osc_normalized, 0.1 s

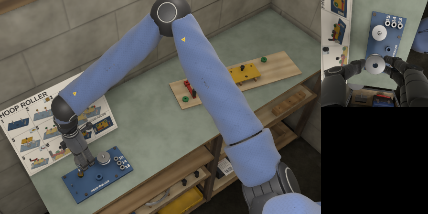R 687 -537 124, -1 0 -100, -65 76 1, 45, tips 0 -34 177, 15 33 178, -15 34 178. Base. Camera 376 229 1407, 0 -62 -79, -100 2 -2

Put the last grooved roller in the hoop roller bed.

[0.016, 0.012, -0.042, 0.000, 0.000, 0.000, 0.61, 0.000, 0.000, 0.000, 0.000, 0.000, 0.000, 0.000, 0.000, 0.000, 0.000, 0.000, 0.000]
